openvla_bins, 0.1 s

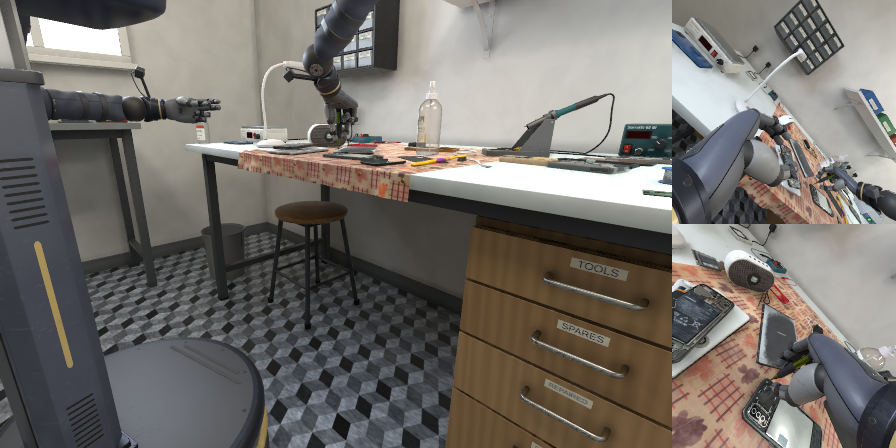R 8 -253 972, 7 90 42, 46 -40 79, 24, tips 15 28 125, 24 66 126, 6 66 125, -10 40 66, -21 39 59. L -383 -368 1047, 97 7 -23, -24 29 -93, 35, tips 15 -22 124, 24 -72 125, 6 -72 125, -10 -40 66, -22 -39 59. Base. Camera 856, 0 -96 -29

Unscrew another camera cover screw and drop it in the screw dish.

128 128 128 128 158 137 62 128 128 128 128 128 128 128 128 128 128 128 128 128 128 128 128 128 128 128 128 128 92 128 128 128 128 128 128 128 128 128 128 128 128 128 128 128 128 128 128
